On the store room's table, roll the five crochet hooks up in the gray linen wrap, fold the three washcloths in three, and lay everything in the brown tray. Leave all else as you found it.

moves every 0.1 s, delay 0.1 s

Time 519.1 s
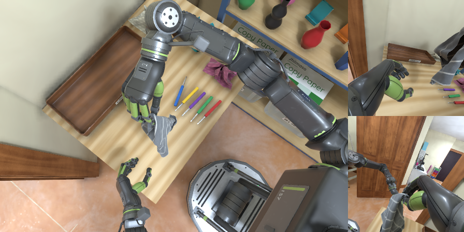C576 R487635286509586450445462426000t515544622i522556625m504554624r488551622l472553609e557642321 L474697261542557570584504446037t515479624i521427625m504426625r487426622l472424609e485677138

hold
hold
hold
hold
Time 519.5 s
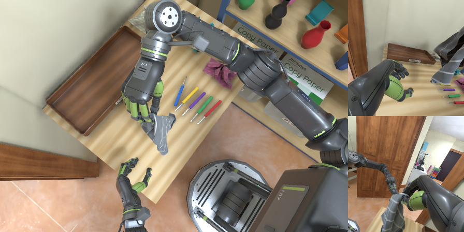C576 R487636287509586450445462426000t515544622i522556625m504554624r488551622l472553609e557642321 L474697261542557570584504446037t515479624i521427625m504426625r487426622l472424609e485677138

hold
hold
hold
hold
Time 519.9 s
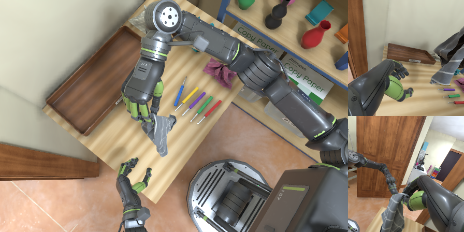C576 R487635287509586450445462426000t515544622i522556625m504554624r488551622l472553609e557642321 L474697261542557570584504446037t515479624i521427625m504426625r487426622l472424609e485677138

hold
hold
hold
hold
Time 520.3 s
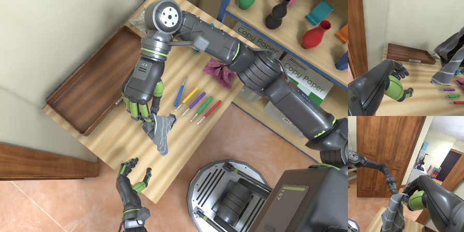C576 R487635287509586450445462426000t515544622i522556625m504554624r488551622l472553609e557642321 L474697261542557570584504446037t515479624i521427625m504426625r487426622l472424609e485677138

hold
hold
hold
hold
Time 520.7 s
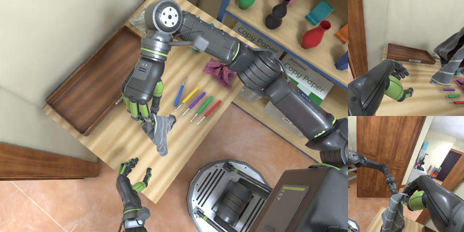C576 R487636287509586450445462426000t515544622i522556625m504554624r488551622l472553609e557642321 L474697261542557570584504446037t515479624i521427625m504426625r487426622l472424609e485677138

hold
L505497504501500499500t500501500l500499500
L508495509502500499500t500502500i500499500m500499500r500499500
L511495513502500499500
L512495516503500498500i500498500m500499500l500499500
L514496518503500498500t500501501e497512516
